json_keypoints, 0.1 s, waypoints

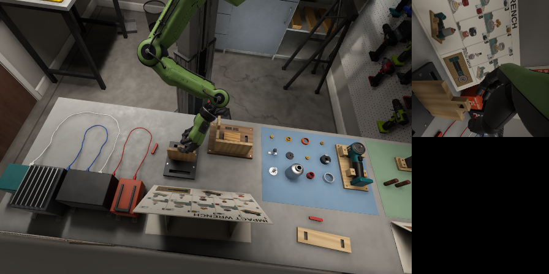R 285 -561 183, -55 -39 -74, 57 -82 1, 45, tips 15 17 124, 24 77 125, 6 77 126, -10 40 66. Base. Camera 543 -840 940, -24 41 -88, 78 62 7
{"arm": {"points": [350.2, -514.4, 271.9, 266.0, -534.3, 182.6, 303.5, -587.9, 183.1], "thumb": [15.0, 16.7, 124.1], "index": [23.9, 77.1, 125.4], "middle": [6.3, 77.1, 125.6], "ring": [-9.8, 40.3, 66.0]}, "base": [0.0, 0.0, 0.000]}

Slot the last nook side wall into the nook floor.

{"arm": {"points": [350.7, -526.7, 259.9, 266.8, -543.3, 169.6, 303.0, -598.5, 170.2], "thumb": [15.1, 16.8, 124.1], "index": [23.9, 76.7, 125.3], "middle": [6.3, 76.3, 125.5], "ring": [-9.8, 39.4, 65.1]}, "base": [0.0, 0.0, 0.001]}
